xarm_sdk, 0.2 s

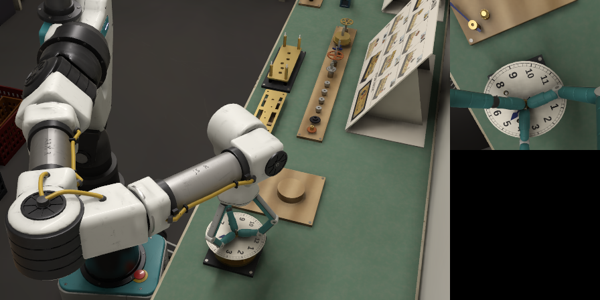R 378 -311 32, 1 0 -100, 41 -91 1, 6, tips 0 -7 163, 8 6 165, -10 5 165. Camera 407 -1067 983, -5 73 -68, 100 7 0
arm.set_servo_cartesian([378.5, -310.6, 31.6, 179.5, -0.7, 24.2])
arm.set_gripper_position(29)
arm.move_thumb(0.0, -6.9, 163.0)
arm.move_index(8.5, 5.6, 164.5)
arm.move_middle(-9.9, 5.0, 164.6)

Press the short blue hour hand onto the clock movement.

arm.set_servo_cartesian([379.6, -311.5, 27.6, 179.7, -0.1, 24.2])
arm.set_gripper_position(0)
arm.move_thumb(0.0, 0.7, 161.0)
arm.move_index(-2.1, -1.9, 160.5)
arm.move_middle(2.3, -1.6, 159.5)
